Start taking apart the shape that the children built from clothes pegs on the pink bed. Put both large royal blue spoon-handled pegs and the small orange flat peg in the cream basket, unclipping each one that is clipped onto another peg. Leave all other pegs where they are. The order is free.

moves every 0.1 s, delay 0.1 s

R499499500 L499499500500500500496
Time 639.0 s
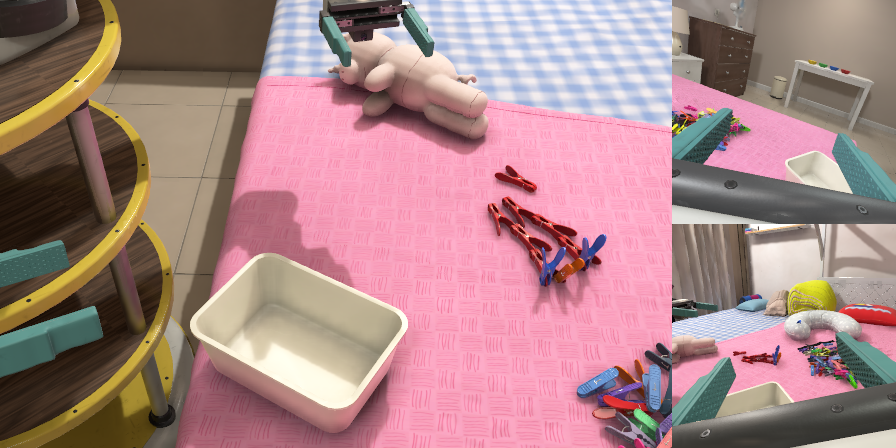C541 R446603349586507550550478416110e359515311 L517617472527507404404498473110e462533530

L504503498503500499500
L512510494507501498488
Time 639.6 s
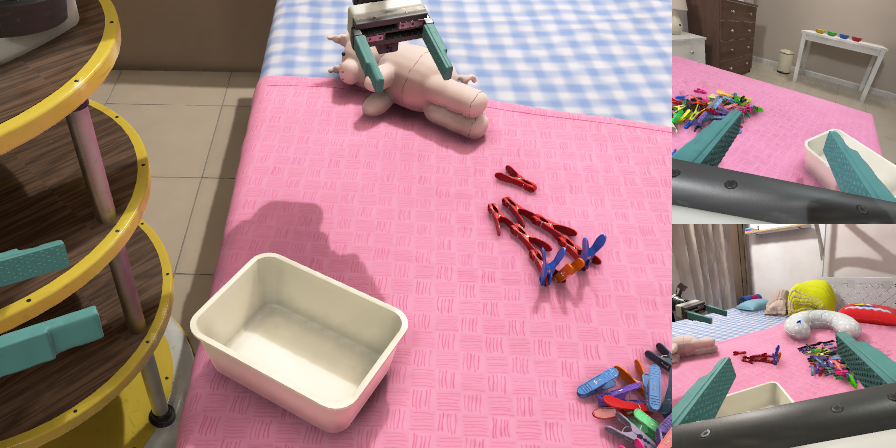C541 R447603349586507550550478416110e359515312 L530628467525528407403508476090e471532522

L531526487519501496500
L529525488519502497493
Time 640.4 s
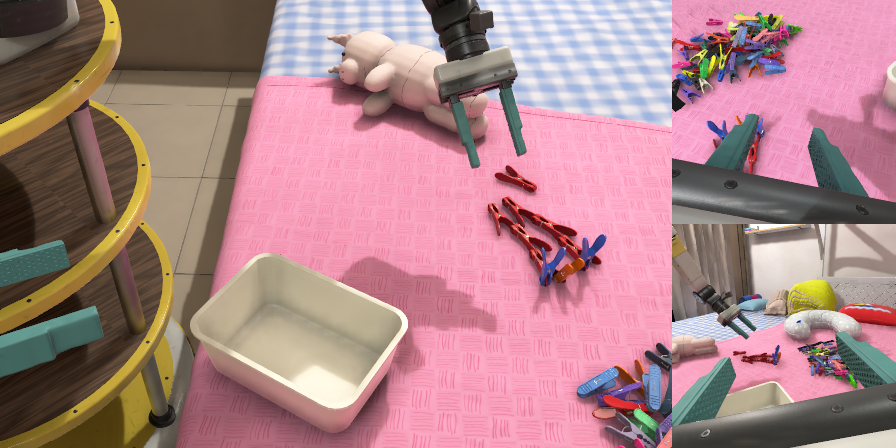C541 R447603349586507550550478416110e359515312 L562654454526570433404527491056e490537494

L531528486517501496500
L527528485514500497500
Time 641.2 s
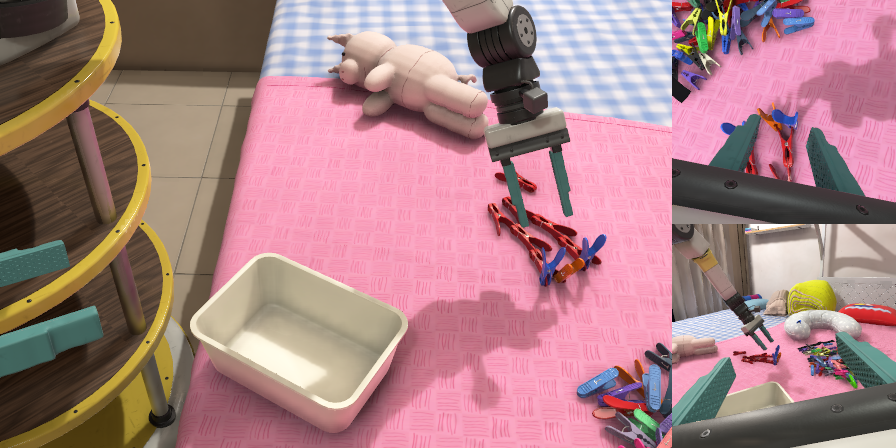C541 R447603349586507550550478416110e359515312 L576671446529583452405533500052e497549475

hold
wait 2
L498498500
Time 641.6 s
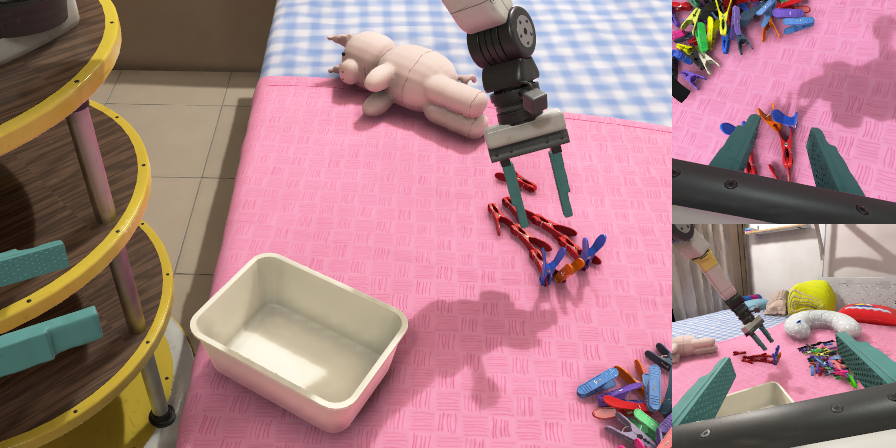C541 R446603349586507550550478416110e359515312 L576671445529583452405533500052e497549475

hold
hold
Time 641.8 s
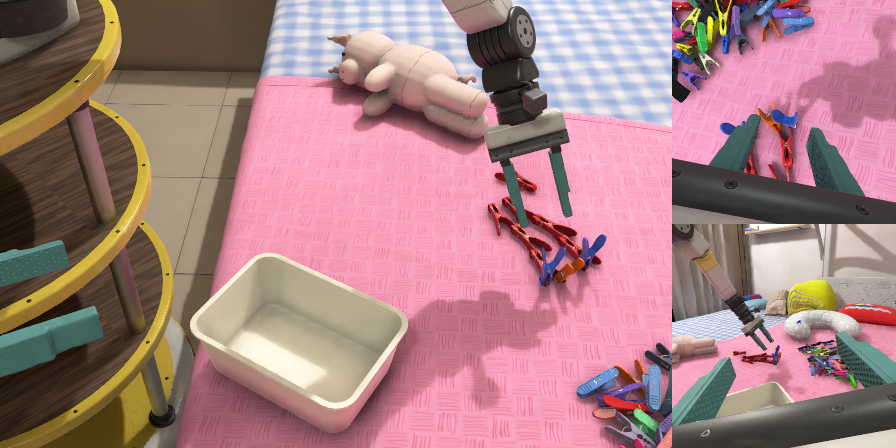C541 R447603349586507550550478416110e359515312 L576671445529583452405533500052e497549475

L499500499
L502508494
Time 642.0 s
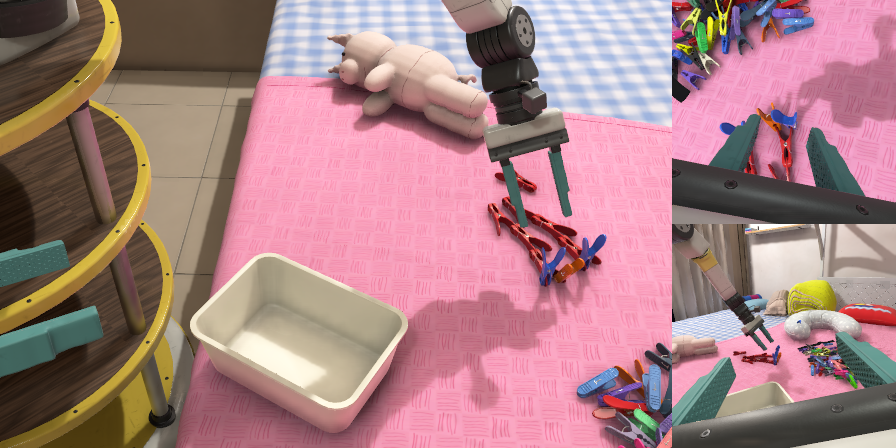C541 R447603349586507550550478416110e359515312 L576671445529583452405533500052e497549475

L505517489499500501500
L506521486
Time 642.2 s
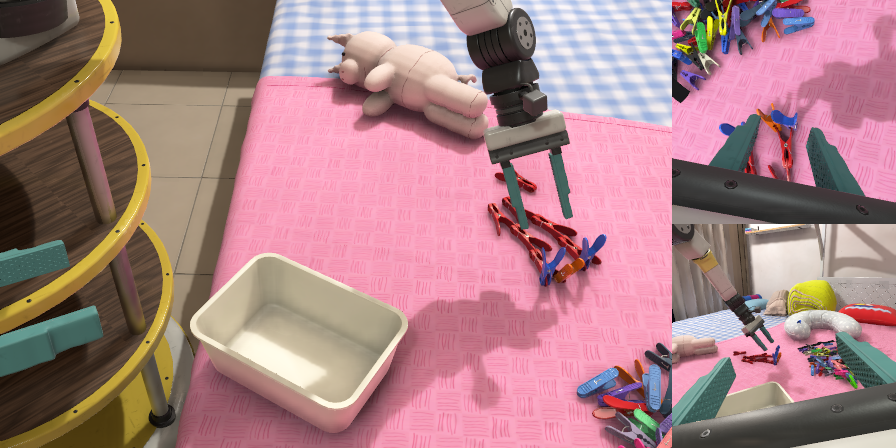C541 R446603349586507550550478416110e359515312 L576672445529583452405533500052e497551474

L506520487
L505517488
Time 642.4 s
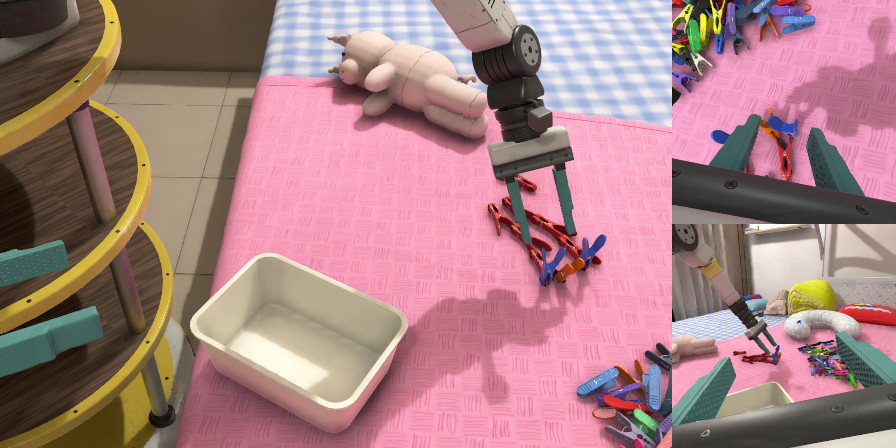C541 R447603349586507550550478416110e359515312 L578677441527583451405531500052e497558471

L504514491500499499492
L497508496
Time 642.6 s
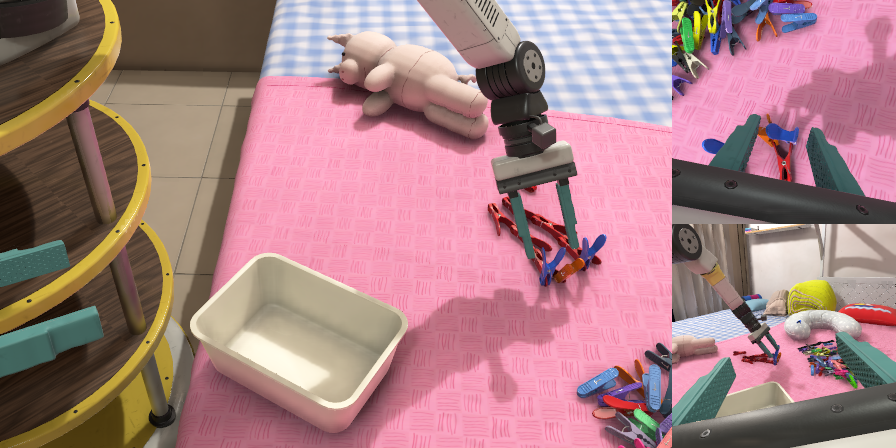C541 R447603349586507550550478416110e359515312 L580682438528583451405531500052e496566468

L490502499500500500481
L489499500
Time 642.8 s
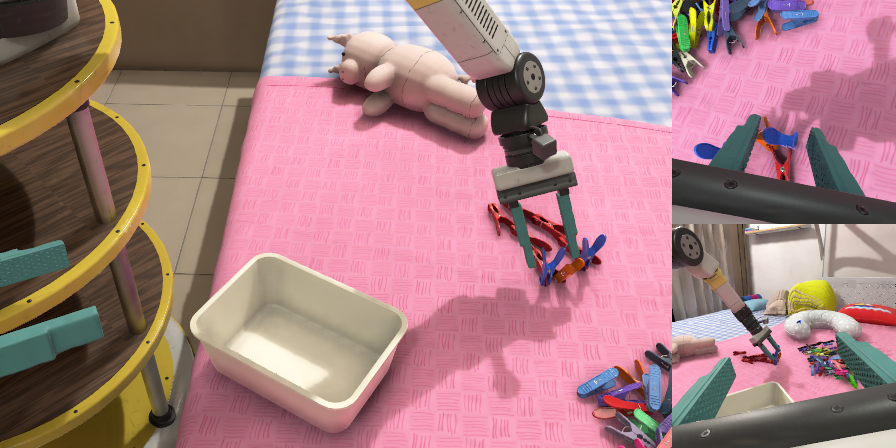C541 R447603349586507550550478416110e359515312 L578684437528583451405532499042e497565468

L491499500500500500490
L493499501
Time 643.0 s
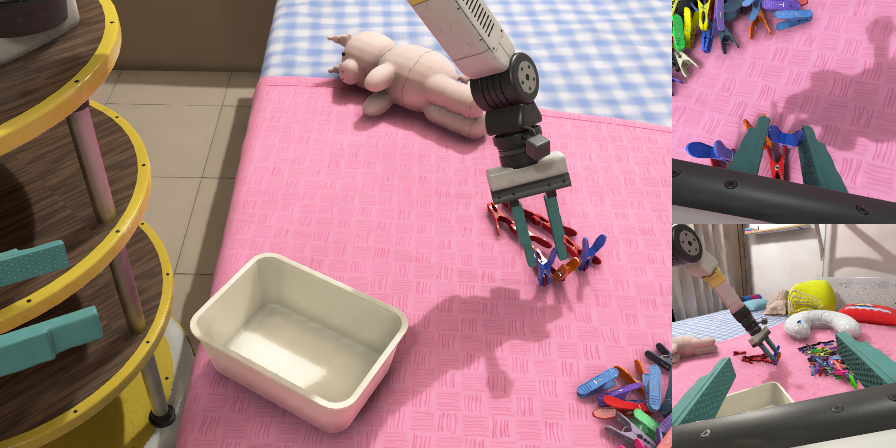C541 R446603349586507550550478416110e359515312 L577684437528583451405532499027e497563469

L494500500500500500490
L495500500500500500490
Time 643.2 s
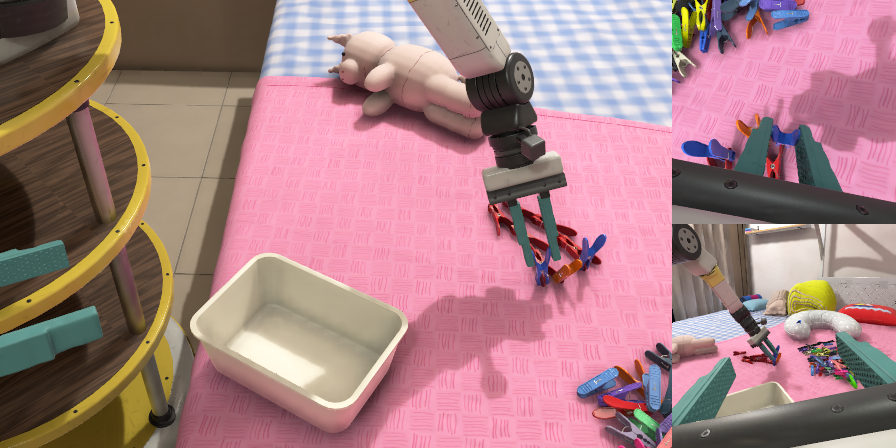C541 R446603349586507550550478416110e359515312 L575684438528583451405532499020e497562470

L495500500500500500490
L496499500500500500490
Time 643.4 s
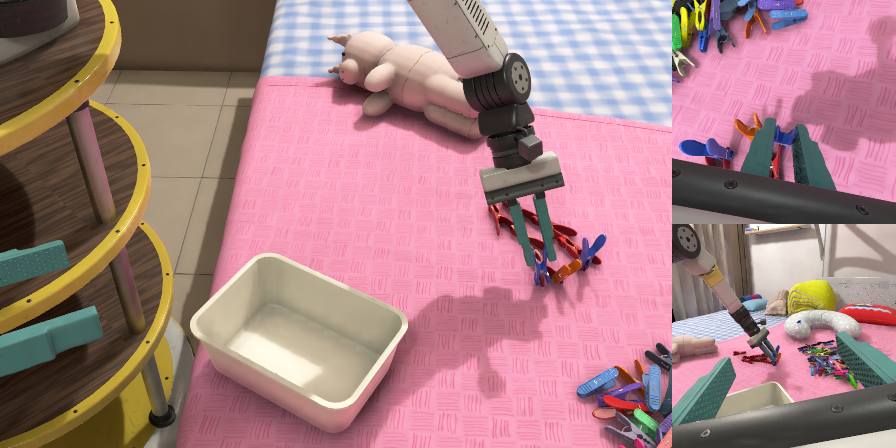C541 R447603349586507550550478416110e359515312 L575684437528583451405532499020e497562470

L498499500500500500490
L499499500
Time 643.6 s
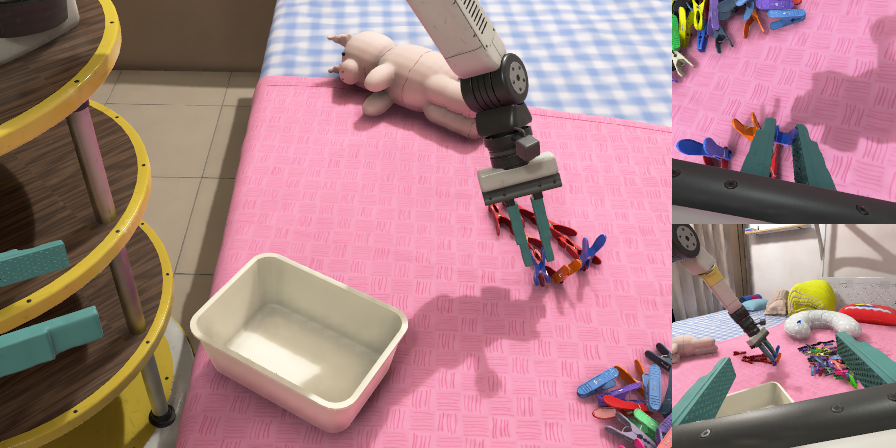C541 R447603349586507550550478416110e359515312 L574684437528583451405532499020e497561471

hold
hold
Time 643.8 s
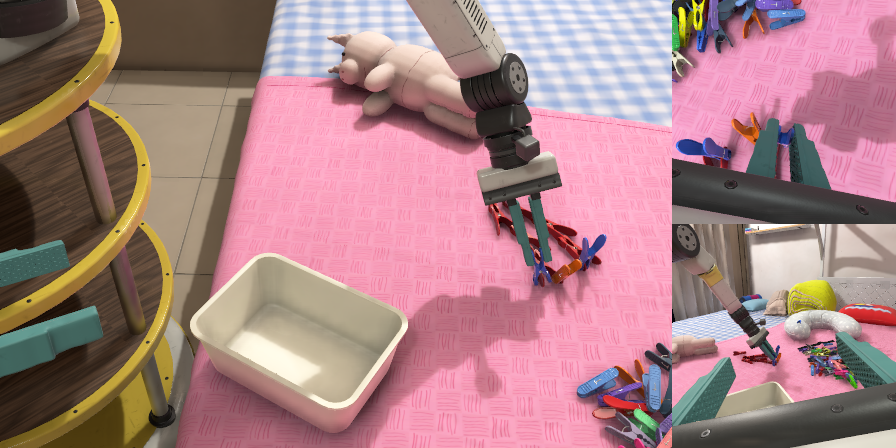C541 R447603349586507550550478416110e359515312 L574684437528583451405532499014e497561471

L499498500500500500495
L497492500
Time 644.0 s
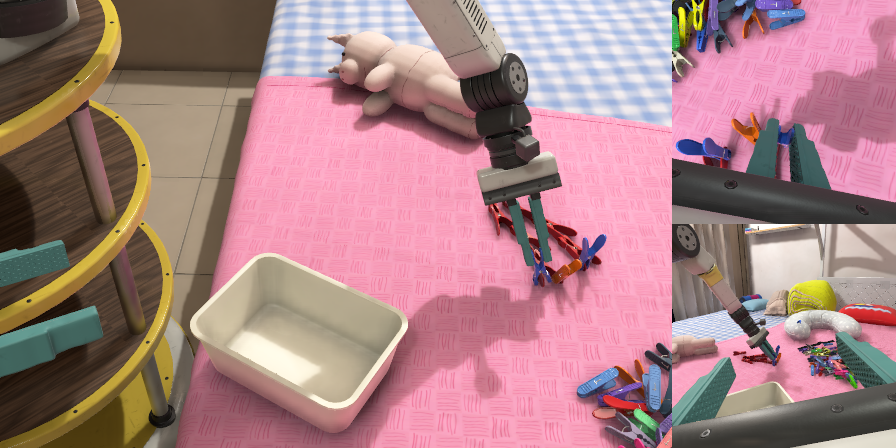C541 R447603349586507550550478416110e359515312 L574684437528583451405532499014e497561471

L496483500
L496477500
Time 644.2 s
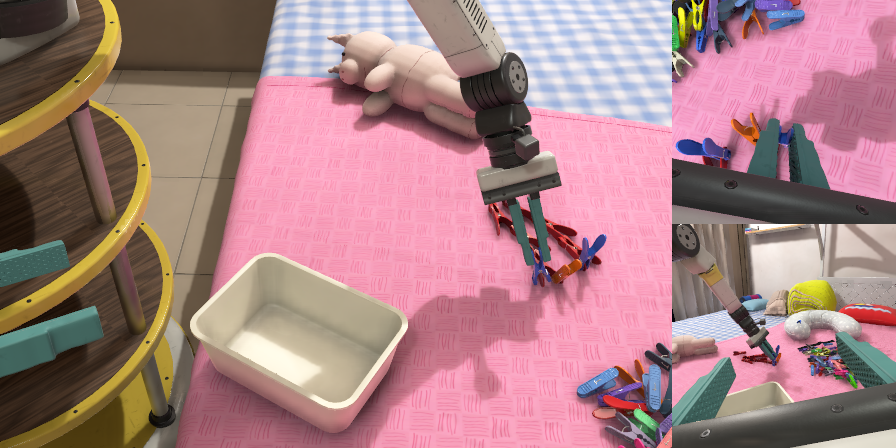C541 R447603349586507550550478416110e359515312 L574683437528583451405532499013e497560471

L494474500
L493470500
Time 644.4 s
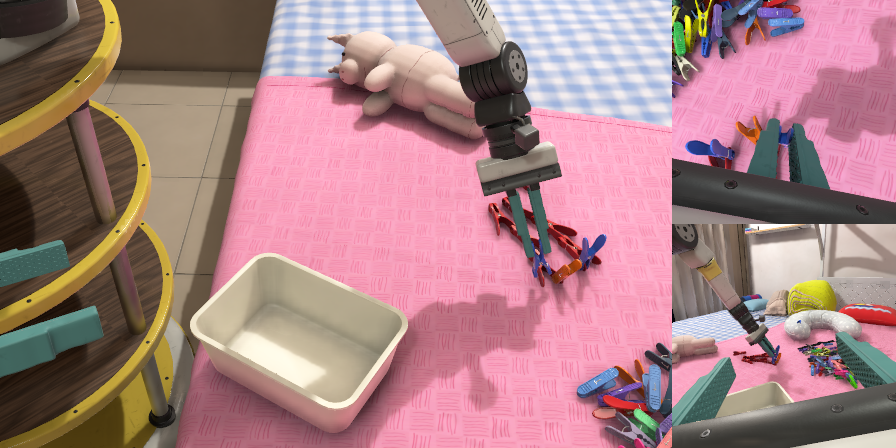C541 R447603349586507550550478416110e359515312 L573677437528583451405532499013e497551473

L493468501
L494473500
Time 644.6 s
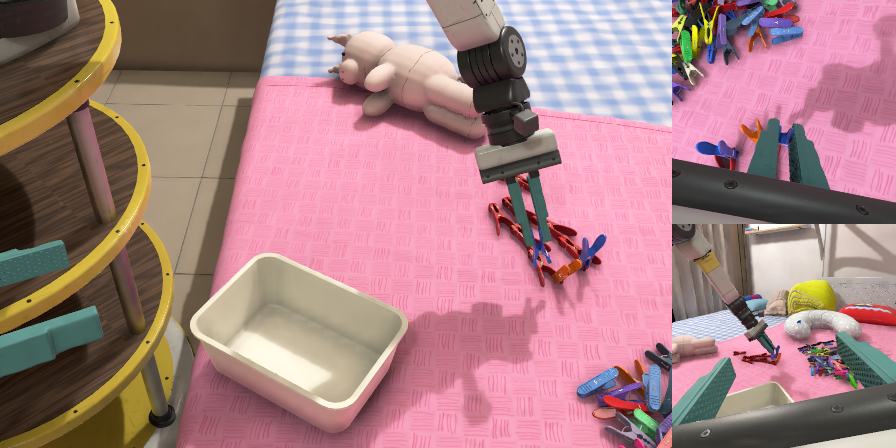C541 R447603349586507550550478416110e359515312 L572672437529583452405532499013e497547474

L495480499
L497489499
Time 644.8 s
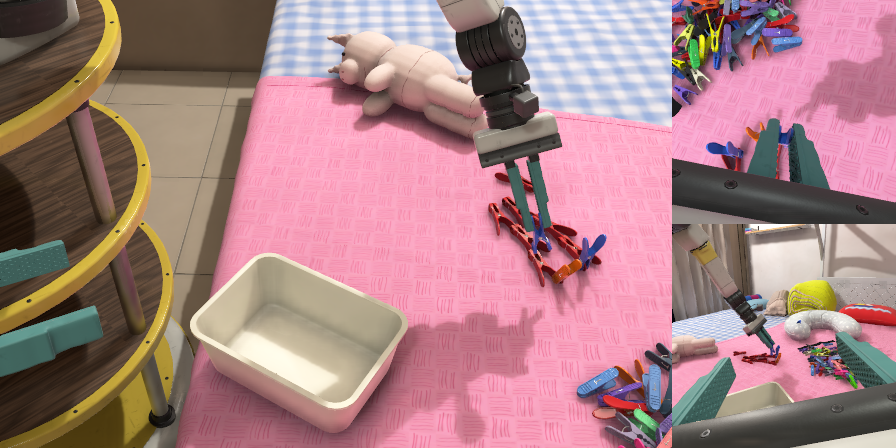C541 R446603349586507550550478416110e359515312 L570665437529583452405532499013e496539475

hold
hold
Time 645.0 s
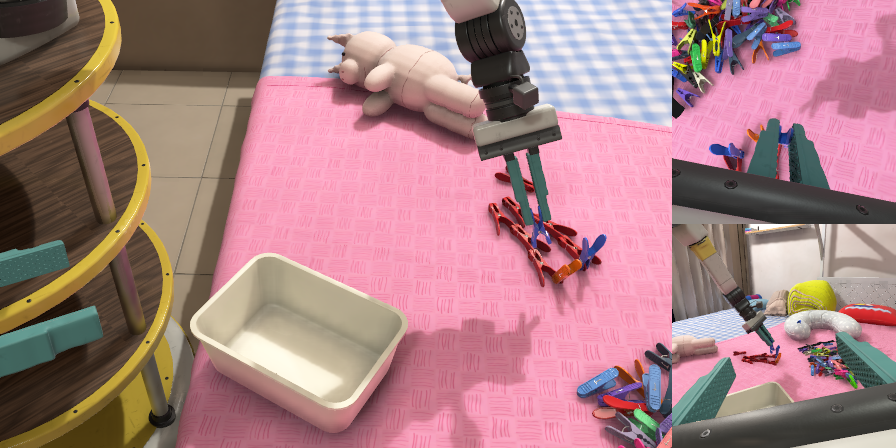C541 R446603349586507550550478416110e359515312 L570664437528583452405532499013e496538475

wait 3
L500499500
hold
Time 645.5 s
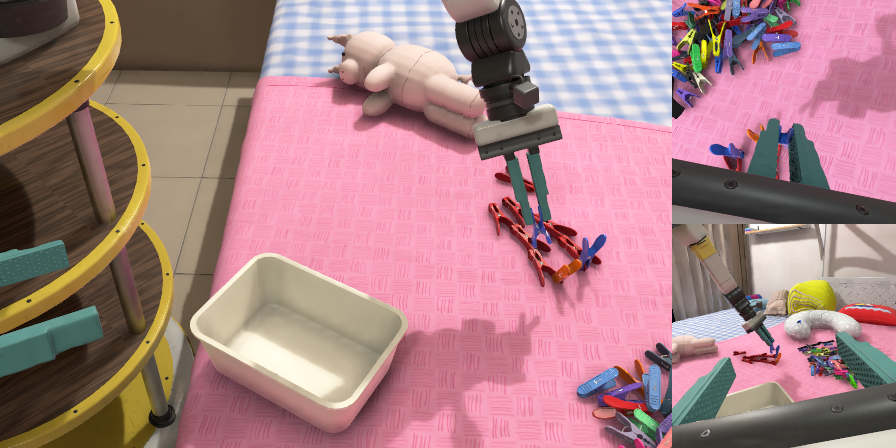C541 R447603349586507550550478416110e359515312 L570664437528583451405532499013e496538475

hold
L499498500
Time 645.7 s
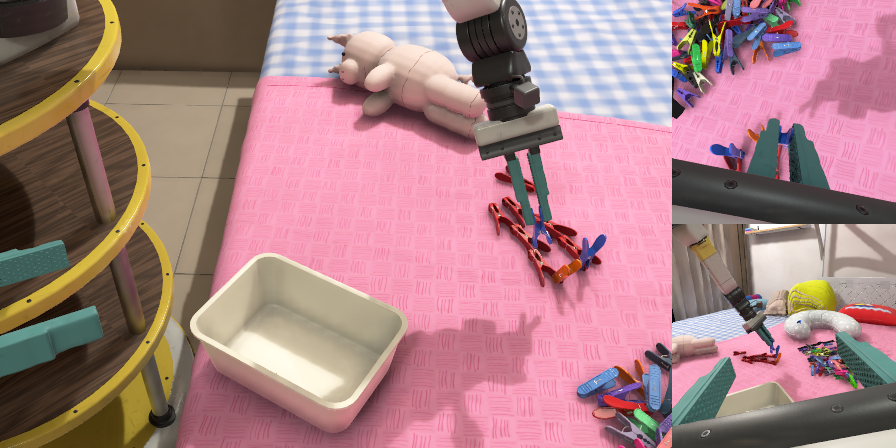C541 R447603349586507550550478416110e359515312 L570664437528583451405532499013e496538475

hold
L493497498
L481495493500499501500
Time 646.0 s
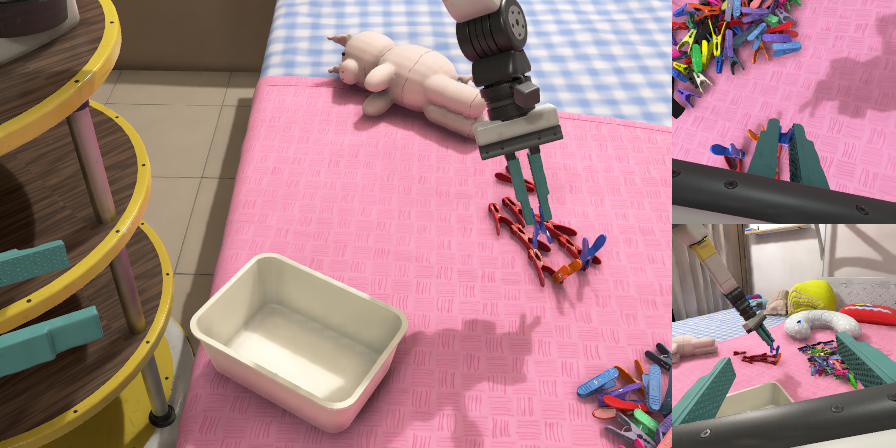C541 R447603349586507550550478416110e359515312 L569664437528583451405532499013e496537475

L468492488500498502500
L457489484499498502500
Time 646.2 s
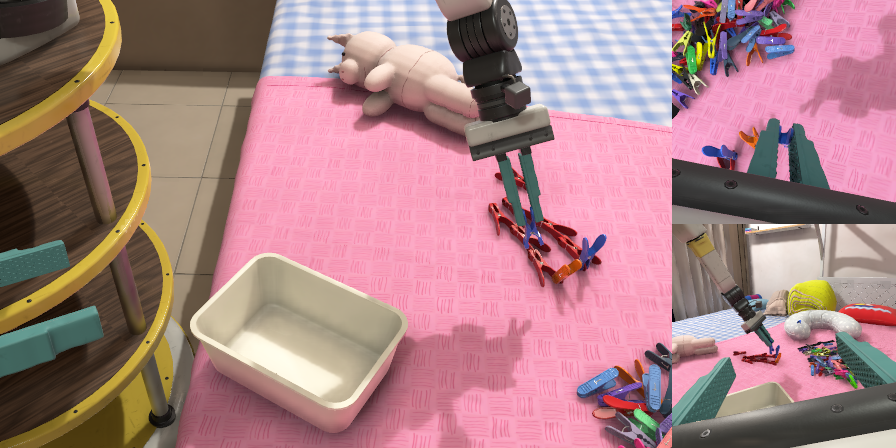C541 R447603349586507550550478416110e359515312 L563662434528583452405531498013e495533477

L451489482499497502500
L449490482499496503500
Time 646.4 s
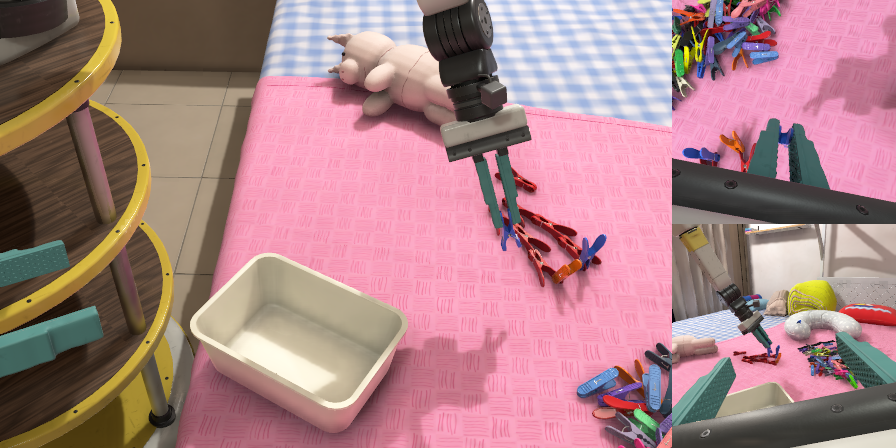C541 R447603349586507550550478416110e359515312 L552660430528583452405530495013e492528485

L447491481498494505500
L447492480497493506500
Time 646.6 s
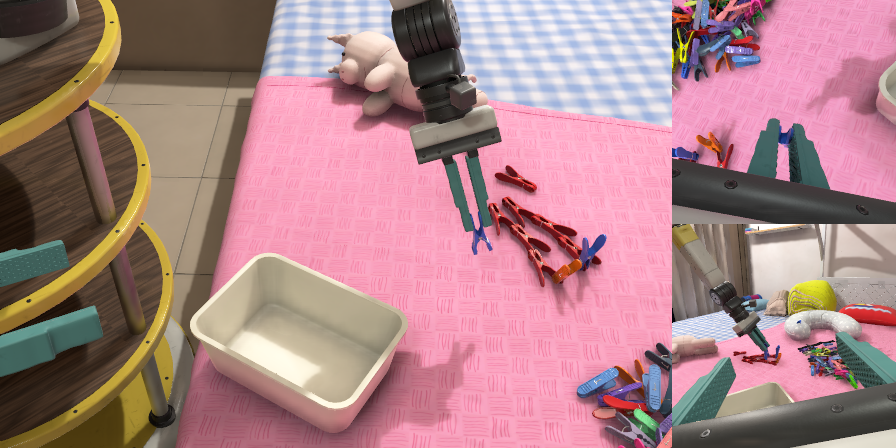C541 R446603349586507550550478416110e359515312 L541658426528584453404526490013e488528495

L447493480497492506500
L449493480498491506500
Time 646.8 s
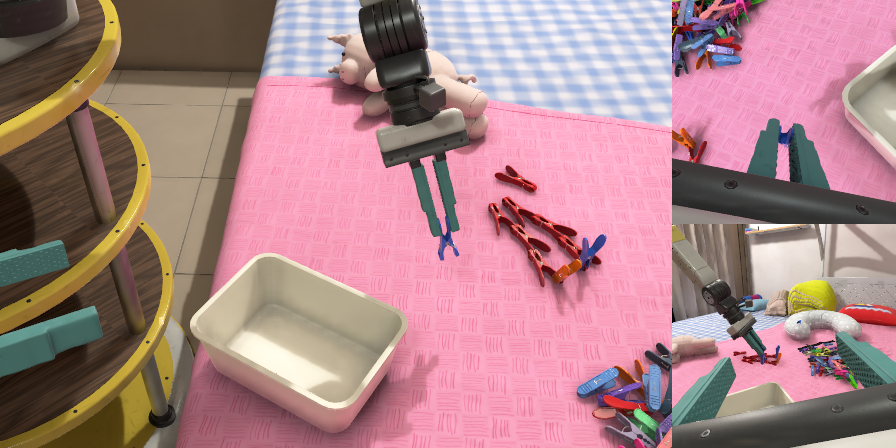C541 R446603349586507550550478416110e359515312 L529657422526584453404521484013e482536508

L450494480498490506500
R499500500 L449497480497491506500
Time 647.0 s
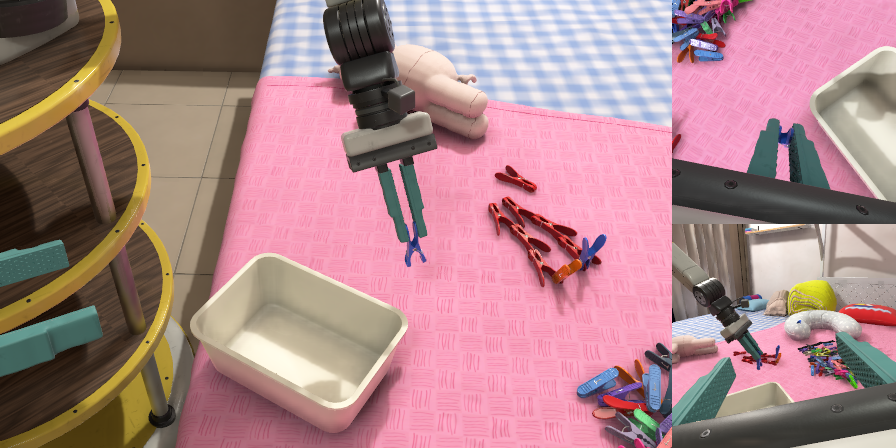C541 R446603349586507550550478416110e359515312 L518655417526585454404517476013e478544515

L448499481497491506500
L448500481498491507500
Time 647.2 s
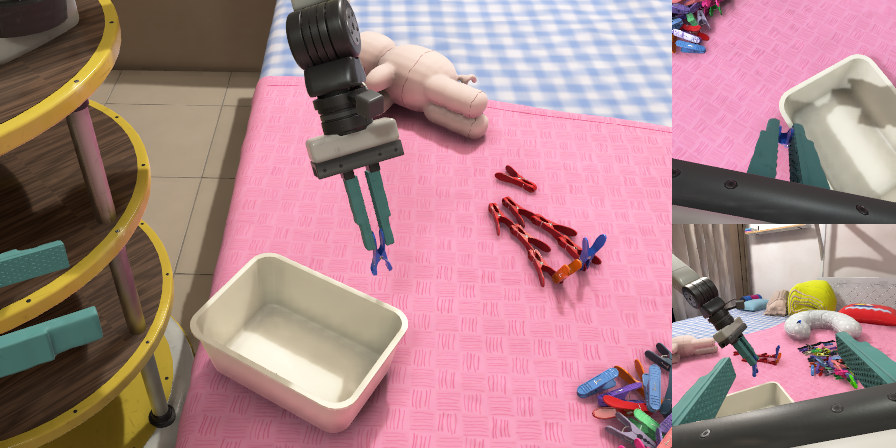C541 R446603349586507550550478416110e359515311 L507655413526585454405512469013e475552519

L449504481498490507500e491545504
L450510481497490507500e490554501
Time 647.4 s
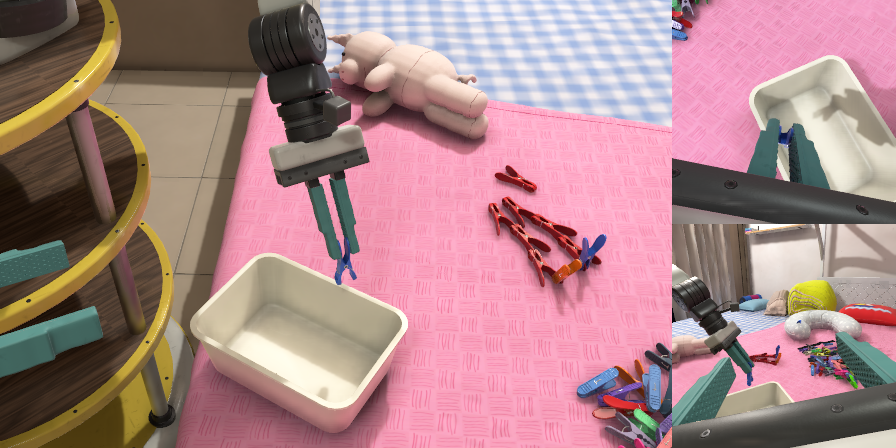C541 R446603349586507550550478416110e359515311 L498655410525585454407508464013e475556520

L458522484498491505500
L471538490499495503500
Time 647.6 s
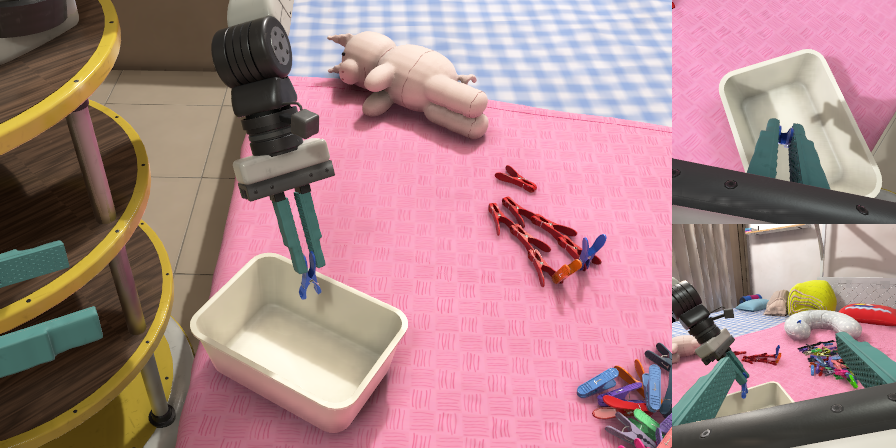C541 R446603349586507550550478416110e359515311 L488658406524586454410502457013e472568521

L482545494e488544492
L490543497e488536493
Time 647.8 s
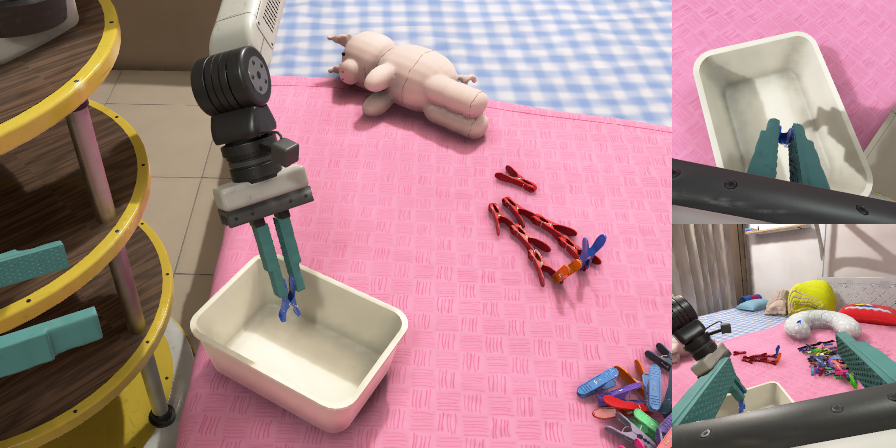C541 R446603349586507550550478416110e359515311 L482671404524586454411500454013e468584518

L495535499500500500500e490526494
L498526501e494517496
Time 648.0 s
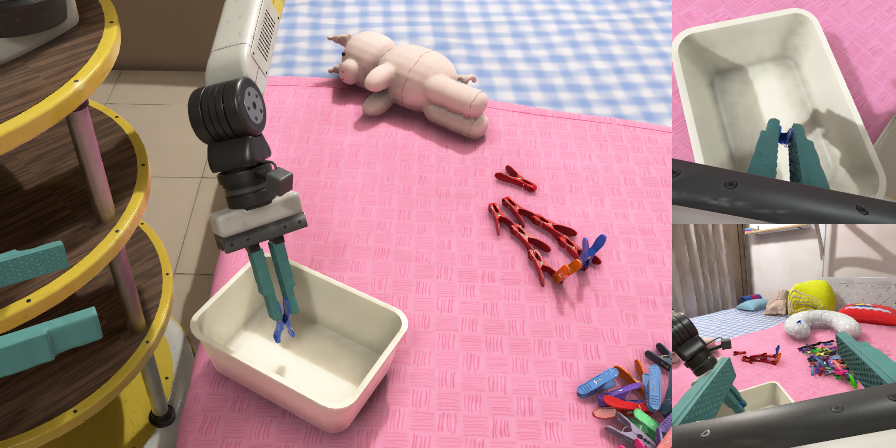C541 R446603349586507550550478416110e359515311 L481677404524586454411500454013e466587518

L499516501500500500537e497510497
hold
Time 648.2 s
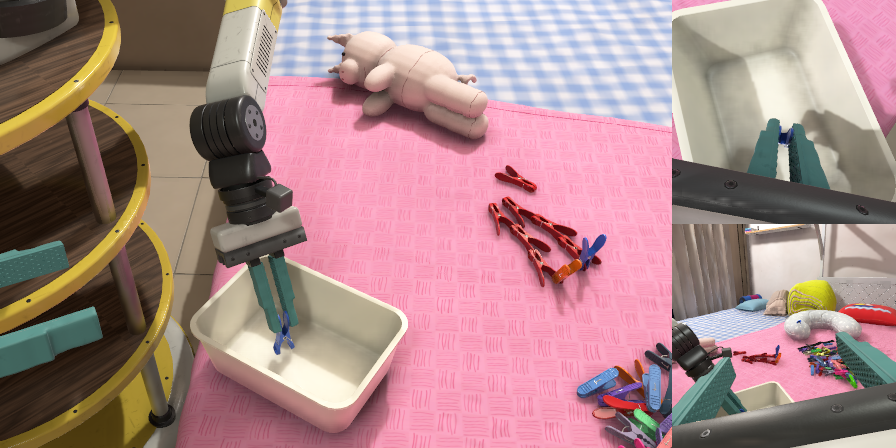C541 R446603349586507550550478416110e359515311 L481682404524586454411500454013e465591517

L500500501
hold
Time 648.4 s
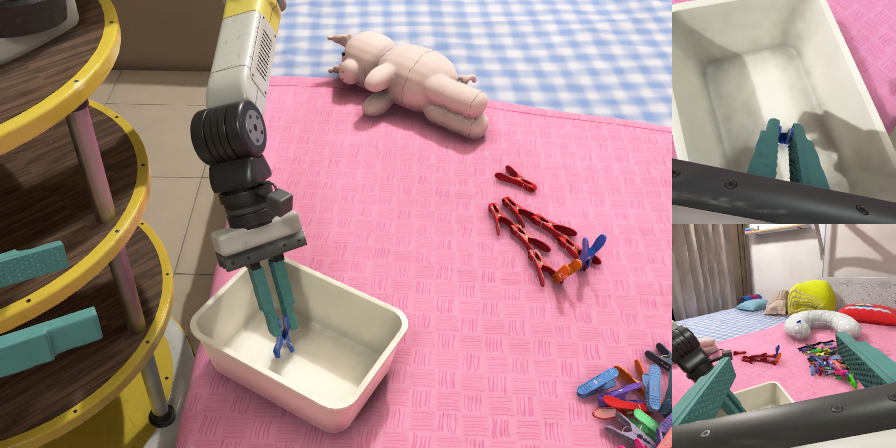C541 R446603349586507550550478416110e359515311 L481683404524586454411500454014e464593517

hold
hold
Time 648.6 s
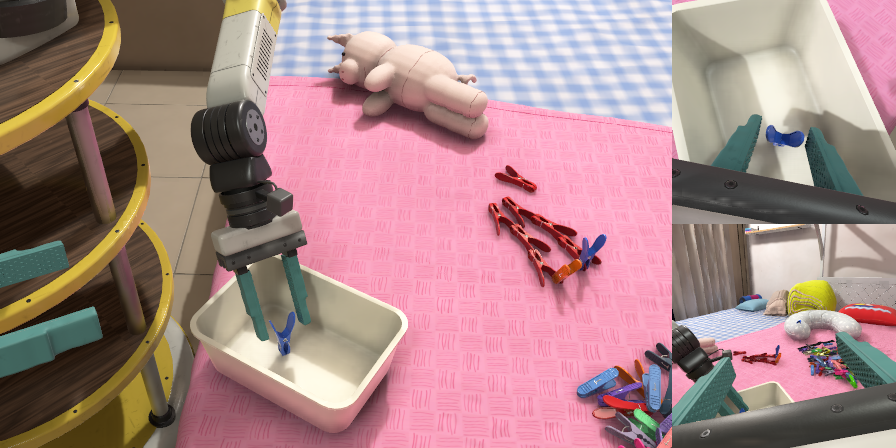C541 R446603349586507550550478416110e359515311 L481683404524586454411500454050e464592517

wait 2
L503488502501500500500
L508476504502501499500
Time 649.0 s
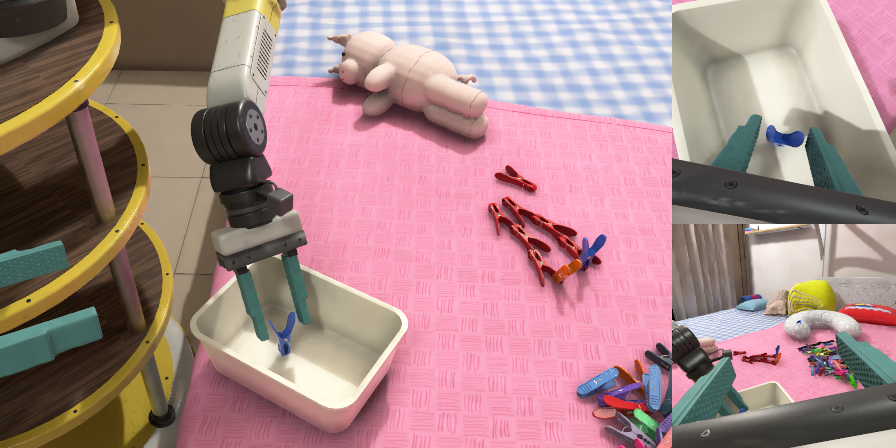C541 R446603349586507550550478416110e359515311 L481683404524586454411500454050e464592517

L520471509502503497500
L531472515503504496500e518457503
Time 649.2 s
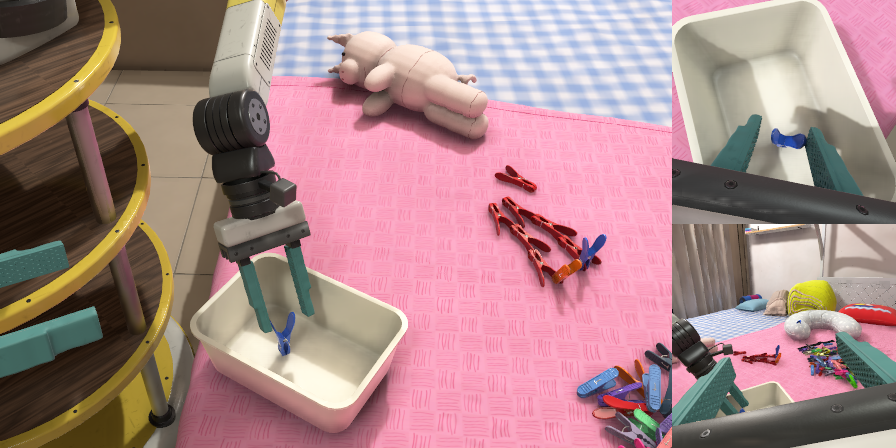C541 R446603349586507550550478416110e359515311 L483678405524586455411501455050e467587517

L541480519504505496500e518455500
L546489521505507495500e517456496
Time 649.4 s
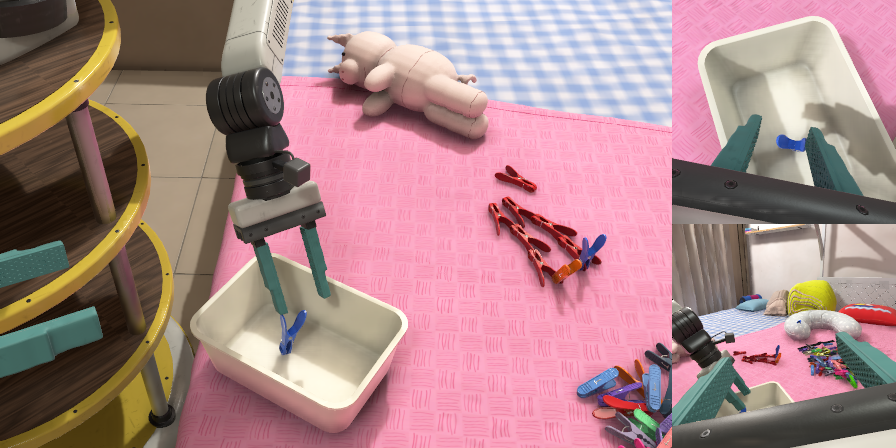C541 R446603349586507550550478416110e359515311 L492671409525587457409506459050e472573518

L547494521504507495500e516458493
L547496522504507495503e515461490
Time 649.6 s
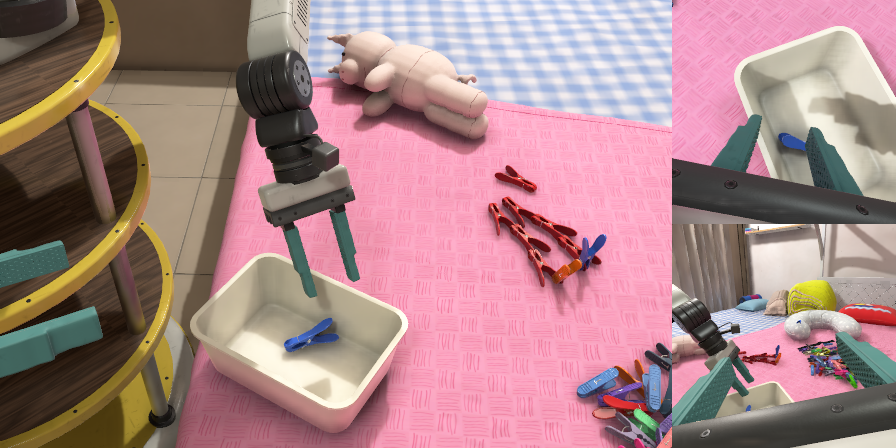C541 R446603349586507550550478416110e359515311 L503669413526587459407511464050e476564517

L547496522504507495500e515463486
L547496522505507495500e516464482
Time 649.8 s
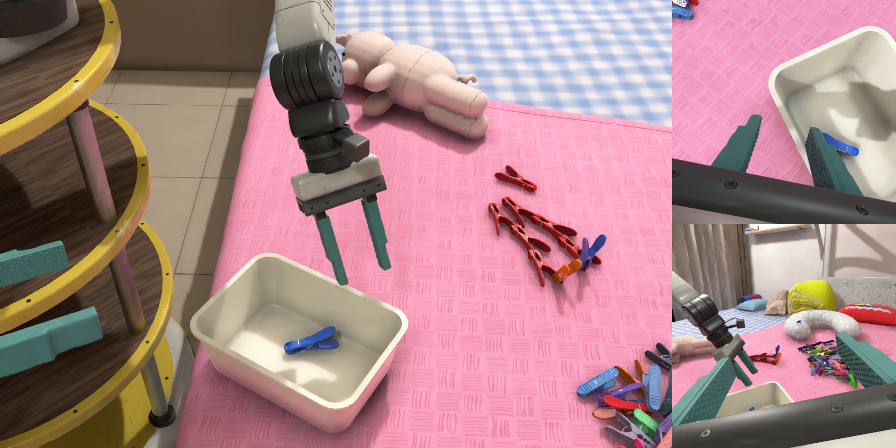C541 R446603349586507550550478416110e359515311 L513669418527587460406515469050e479555514

L548496522505507495500e516466478
L547496522504506495500
